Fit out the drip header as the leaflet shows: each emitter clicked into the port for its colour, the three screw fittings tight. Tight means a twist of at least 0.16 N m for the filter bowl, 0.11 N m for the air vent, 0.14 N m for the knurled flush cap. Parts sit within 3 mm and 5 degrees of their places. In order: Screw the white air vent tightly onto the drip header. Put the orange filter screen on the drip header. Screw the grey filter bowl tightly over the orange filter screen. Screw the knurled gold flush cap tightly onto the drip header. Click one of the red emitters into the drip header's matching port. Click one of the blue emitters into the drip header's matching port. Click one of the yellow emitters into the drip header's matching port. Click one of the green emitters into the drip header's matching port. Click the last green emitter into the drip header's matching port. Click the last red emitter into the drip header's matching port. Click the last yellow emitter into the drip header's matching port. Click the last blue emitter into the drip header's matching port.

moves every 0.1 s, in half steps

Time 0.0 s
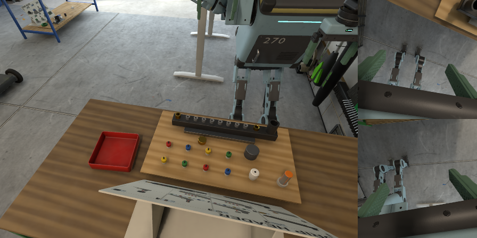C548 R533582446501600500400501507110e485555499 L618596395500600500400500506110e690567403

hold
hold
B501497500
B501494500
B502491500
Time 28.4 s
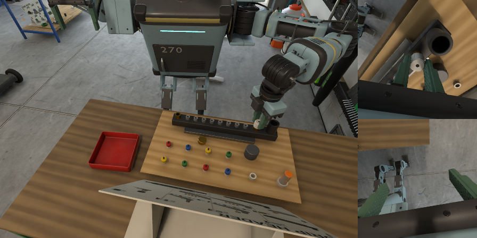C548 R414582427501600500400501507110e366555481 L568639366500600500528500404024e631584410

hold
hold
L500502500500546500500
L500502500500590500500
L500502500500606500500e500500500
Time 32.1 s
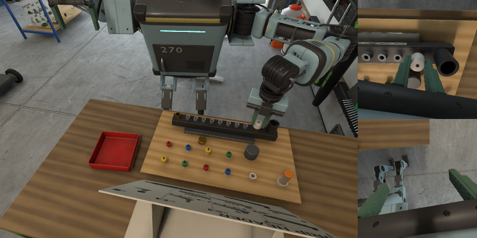C548 R414582427501600500400501507110e366555481 L568639366500600500590500457024e631588409

L498500501500540500500
L498500501500546500500e500494500
L498500501500546500500
L498500501500530500500
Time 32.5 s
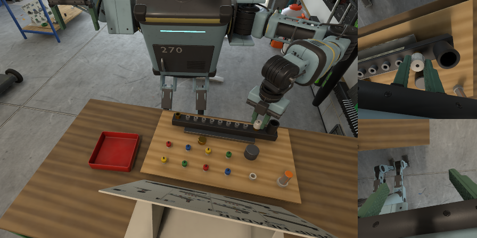C548 R414582427501600500400501507110e366555481 L568639366500600500572500431024e631587410

L500500500500494500500
hold
hold
hold
hold
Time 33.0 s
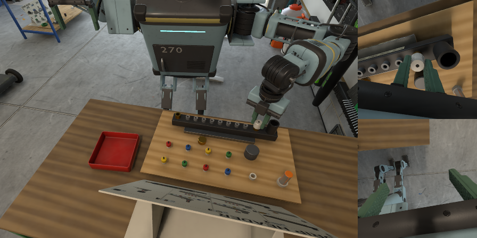C548 R414582427501600500400501507110e366555481 L568639366500600500575500434024e631587410

L500500500500520500500
L500500500500536500500
L500500500500528500500
hold
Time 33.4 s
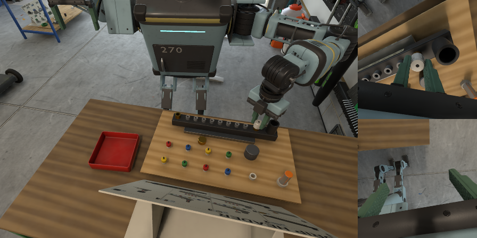C548 R414582427501600500400501507110e366555481 L568639366500600500563500422024e631588410

hold
L500500500500502500515
L500500500500502500511
hold
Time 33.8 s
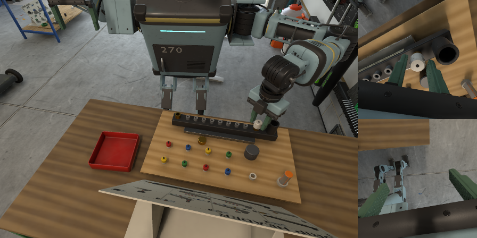C548 R414582427501600500400501507110e366555481 L568639366500600500562500421035e631588410

hold
L500498500
L500484500
L501472494500498500500
L506474472500486500500
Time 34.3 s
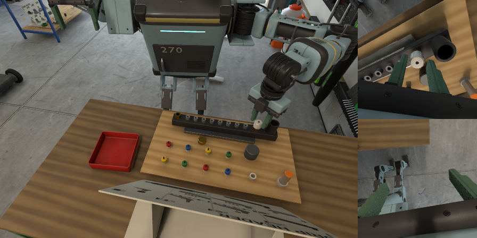C548 R414582427501600500400501507110e366555481 L568636366500600500562500422035e630587409

L513484449500468500507e485490484
L517494428500440500500e476488476
L521500417500414500500e473496473
L520504418500402500500e469498471
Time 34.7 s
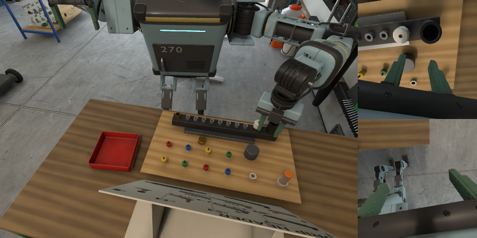C548 R414582427500600500400500507110e366555481 L572634351500600500589500455042e626585405

L519508424499400498500e471502472
L518506425497400500500e468498472
L519512427499400498500e464504470
L521512420499404498500e454504465
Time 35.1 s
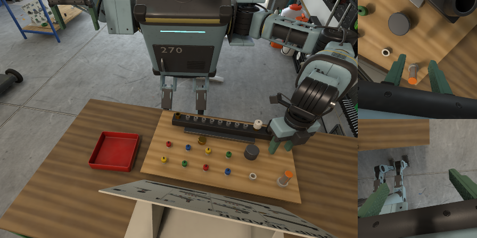C548 R414582427501600500400500507110e366555481 L576635335500600500596500529042e618585398

L521520420499412498500e449506464
L518520435497442500500
L512520457497472500500
L507514479
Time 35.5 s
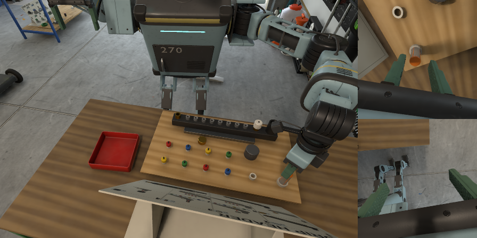C548 R414582427501600500400501507110e366555481 L579639321500600500573500568042e609587392

hold
hold
L500500500500500500500
hold
hold
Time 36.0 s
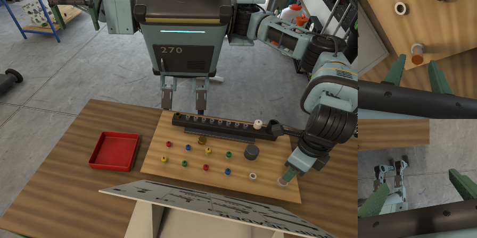C548 R414582427501600500400501507110e366555481 L580640320500600500572500569042e608587391

L499510498
L499520498
L499522498
L502518499500500500460
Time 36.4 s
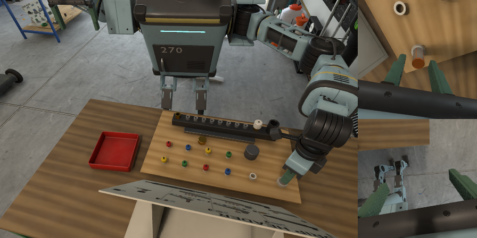C548 R414582427501600500400501507110e366555481 L579644320500600500573500569042e608589391

L500510500500500500460
L500502500500500500463
hold
L500498500
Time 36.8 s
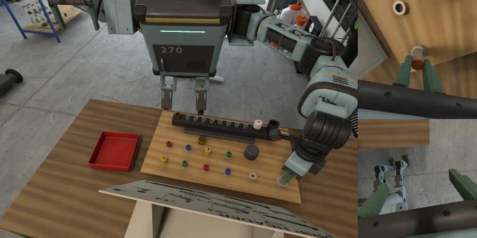C548 R414582427501600500400501507110e366555481 L579644320500600500573500569021e608589391

L500486500
L500472500
L500462503500494500500
L500456510500484500500
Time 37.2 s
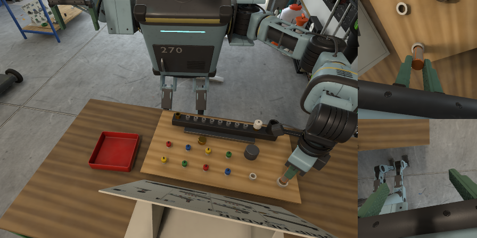C548 R414582427501600500400501507110e366555481 L579638320500600500570500571021e608587391

L502454534500464500500e530476519
L501456560500444500500e550474535
L502458577501426502500e557478544
L500460581501414502500
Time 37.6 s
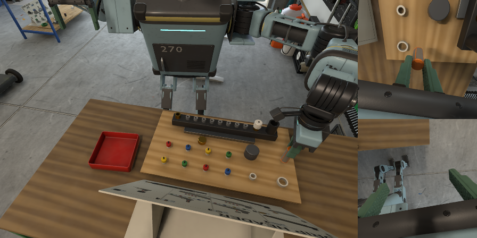C548 R414582428500600500400500507110e366555481 L580628334500600499531501595021e618582398

L500466581501410502500
L500470581501410502500
L499468587501412502500e546486545
L500470594501418502500e544488550
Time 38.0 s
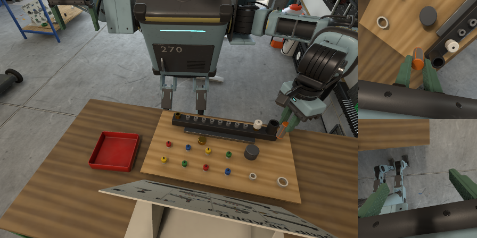C548 R414582427501600501400501507110e366555481 L580621352500600499465501594021e628580408

L503478584503438500500e533494543
L501488560503466500500e526496533
L499502534503488500500
hold
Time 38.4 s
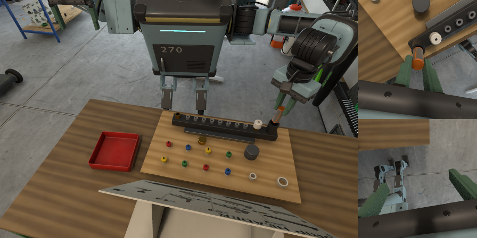C548 R414582428501600500400501507110e366555481 L580619363501600500445500584021e634579415

hold
L500500500
hold
L501504502
L504512502
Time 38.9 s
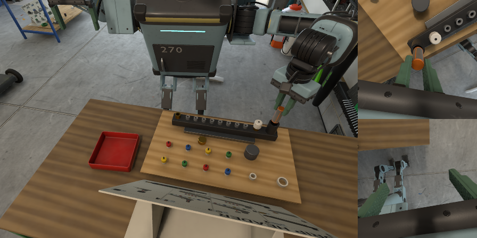C548 R414582427501600500400501507110e366555481 L580620363501600500445500584021e634579415

L504518502
L501518502
L500524500
L500536500
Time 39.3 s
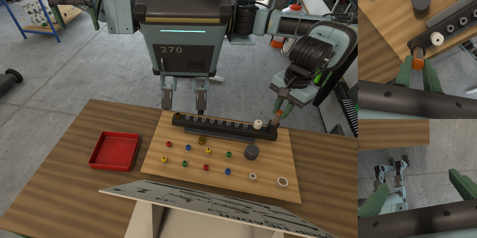C548 R414582428501600500400501507110e366555481 L580625364501600500445500584021e635581416

L500540500
L500540500
L500532500
L500520500
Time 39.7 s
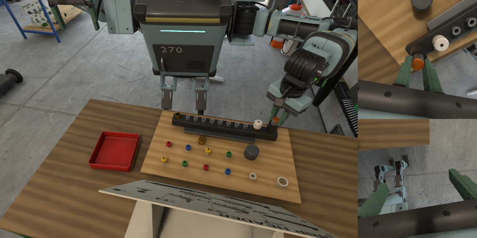C548 R414582427501600500400501507110e366555481 L580633364501600500445500584021e635584416

L500508500
L500504500
hold
hold
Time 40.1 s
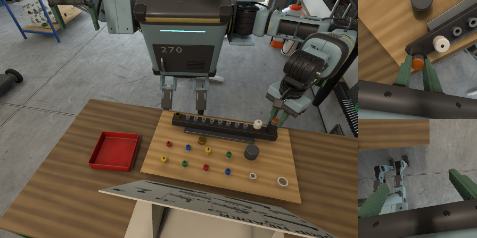C548 R414582428501600500400501507110e366555481 L580634364501600500445500584021e635584416

L500500500501500502519
hold
hold
hold
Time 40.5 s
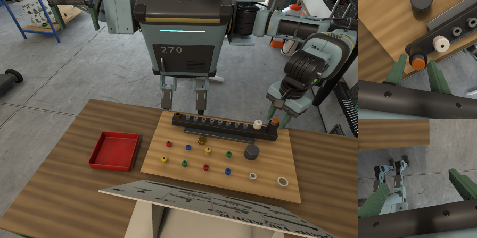C548 R414582427501600500400501507110e366555481 L580634364500600501445499584040e635584416

L500496500
L500484500
L496476498498496501500
L483488485500482500500
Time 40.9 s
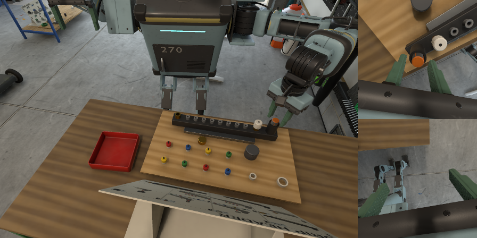C548 R414582428501600500400501507110e366555481 L580630363499600500443500582040e635584416

L471504472500462500500e474490467
L463518466500436500500e472494464
L464522467499416498524e469500463
L468524472500406500500e474504470
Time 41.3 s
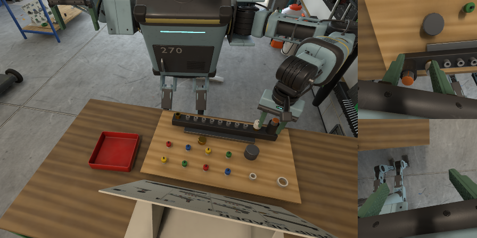C548 R414582427501600500400500507110e366555481 L572634356500600500410500543054e629583408

L471522472498404501500e473498473
L473528475500406500500
L472524474500406500500
L471530472500404500500
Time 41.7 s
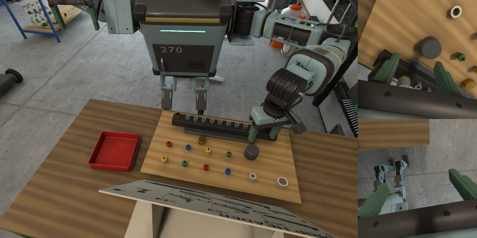C548 R414582427501600500400500507110e366555481 L566640350500600501404500472064e623584402

L469532471498412501500e468506472
L473532478498442501500e477508480
L480528485498470501500e479508483
L491518492e492510493
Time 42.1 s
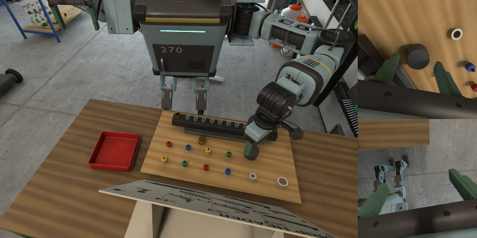C548 R414582427501600500400501507110e366555481 L561646346500600500421500438064e618586397

Le499504498
L500502500500500500500
hold
L500502500
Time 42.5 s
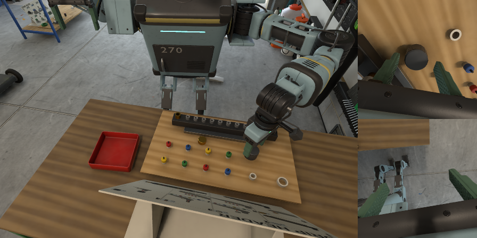C548 R414582427501600500400501507110e366555481 L561646345500600500422500438064e617586397

L501512502
L500522503
L500522503
L498518501500500500460
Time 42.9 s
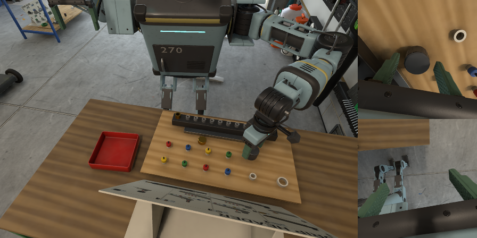C548 R414582427501600500400501507110e366555481 L561650346500600500422500438064e617588397

L500510500500500500460
L500502500500500500460
L500500500500500500460
L500500500500500500490
L500500500500500500490
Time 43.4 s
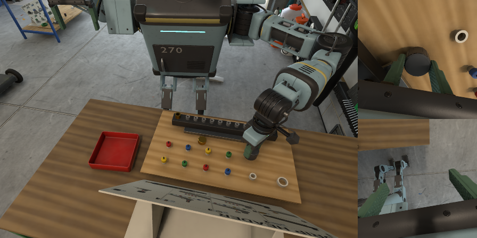C548 R414582427501600500400501507110e366555481 L561651346500600500422500438043e617589397

L500496500500500500490
L501480502500498500500
L505458503500488500500
L515436513500458500500e518468516
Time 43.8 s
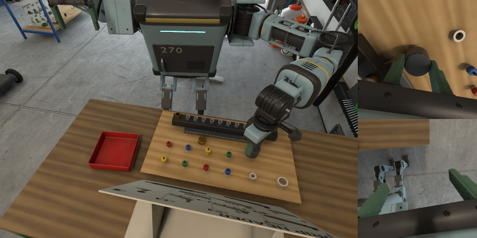C548 R414582427501600500400501507110e366555481 L561647346500600500424500435043e618587397

L527422525500428500500e528464526
L535424531500412500500e533464533
L540432535501404502500
L542438538501400502500
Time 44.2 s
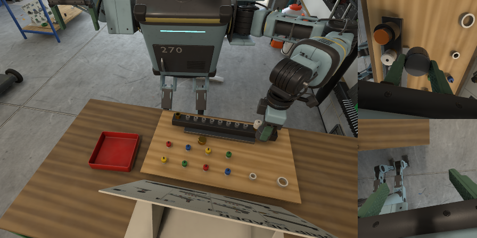C548 R414582428501600500400501507110e366555481 L568631353500600499477499403043e625580404

L546444540502404499500
L548454541502418499500
L544470540501438502500e536492546
L529498528500464500500e525500531
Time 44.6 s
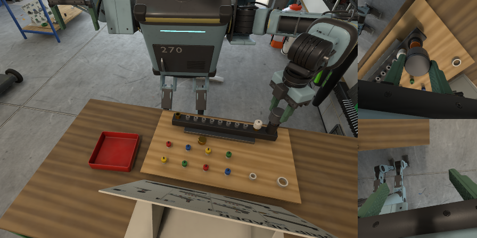C548 R414582428501600500400501507110e366555481 L578621362500600500537500407043e633577414

L515518513502484499500e515504519
L507518505
hold
hold
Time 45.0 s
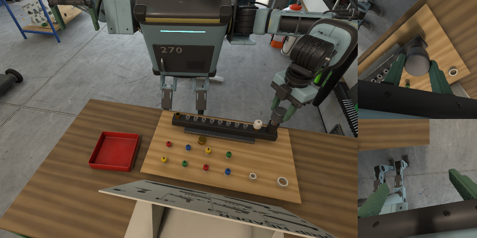C548 R414582427501600500400501507110e366555481 L580623364500600500544500410043e635578416

L500500500
L500502500
L500506500
L497510500
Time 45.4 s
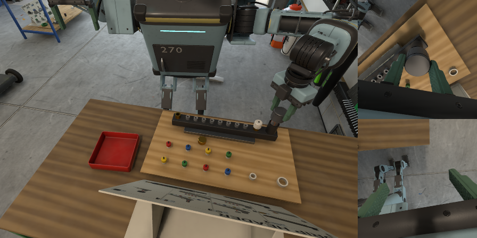C548 R414582427501600500400501507110e366555481 L580624364500600500543500410043e635578416

L497510500
L498510501
L500510500
L500510500
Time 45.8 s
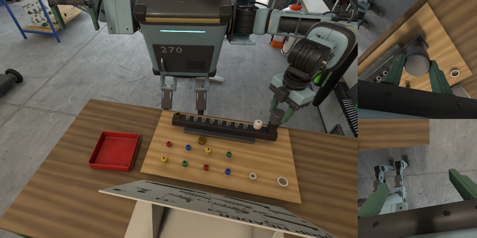C548 R414582427501600500400501507110e366555481 L580626364500600500543500410043e635579416

L500510500
L500510500
L500510500
L498512501
